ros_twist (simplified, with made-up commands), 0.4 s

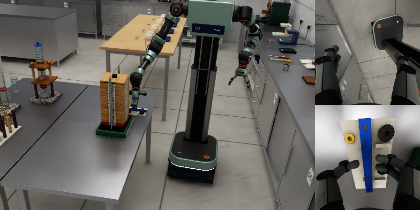R 371 -458 39, 0 0 -100, 100 5 0, 33, tips 0 -26 130, 12 25 130, -12 24 131. L 123 281 207, 0 0 -100, -27 -96 0, 126, tips 0 75 145, 12 -74 147, -12 -74 147. Base. Camera 2314 61 1085, -88 -16 -45, -20 98 4

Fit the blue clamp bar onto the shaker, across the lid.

right_twist: {linear: {x: 0.002, y: 0.001, z: -0.054}, angular: {x: 0.00, y: 0.00, z: 0.00}}
right_gripper: {position: 0.033}
right_thumb: {thumb_x: 0.000, thumb_y: 0.000, thumb_z: 0.000}
right_index: {index_x: 0.000, index_y: 0.000, index_z: 0.000}
right_middle: {middle_x: 0.000, middle_y: 0.000, middle_z: 0.000}
left_twist: {linear: {x: 0.000, y: 0.000, z: 0.000}, angular: {x: 0.00, y: 0.00, z: 0.00}}
left_gripper: {position: 0.126}
left_thumb: {thumb_x: 0.000, thumb_y: 0.000, thumb_z: 0.000}
left_index: {index_x: 0.000, index_y: 0.000, index_z: 0.000}
left_middle: {middle_x: 0.000, middle_y: 0.000, middle_z: 0.000}
cmd_vel: {linear: {x: 0.000, y: 0.000}, angular: {z: 0.000}}
